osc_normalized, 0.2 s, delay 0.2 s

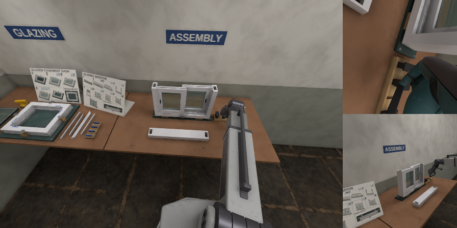R 702 -188 129, 18 -63 -75, 60 68 -43, 33, tips 15 9 122, 15 82 123, 7 32 70, -8 29 65, -17 31 57. Base. Head 5 48. Camera 33 177 873, 67 6 -74, 9 -100 0

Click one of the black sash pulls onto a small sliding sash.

[-0.021, 0.085, 0.013, -0.169, 0.024, 0.151, 0.62, 0.000, 0.000, 0.000, 0.000, 0.000, 0.000, 0.000, 0.000, 0.000, 0.000, 0.000, 0.000, 0.000, 0.000, 0.000, 0.000, 0.000, 0.000, 0.000, 0.000]
